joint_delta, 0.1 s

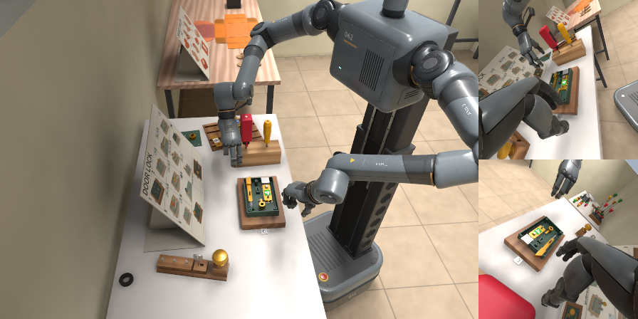R joints 25 60 -46 115 71 -55 -26, 484 -159 137, -1 -9 -100, 30 95 -9, 82, tips 17 -2 123, 28 96 125, 6 96 125, -13 40 66. L joints 47 80 -78 126 89 -30 -34, 426 165 143, 1 0 -100, -19 98 0, 34, tips 17 -22 124, 26 -72 124, 6 -72 125, -13 -40 66. Torso joints 851. Base. Camera 905 698 1005, -33 -65 -69, -89 47 -1

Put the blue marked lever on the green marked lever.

R473557550461637511341499t500500500i500500500m500500500r500500500 L500500500500499500501499t500500500i500501500r500500500 B500500500
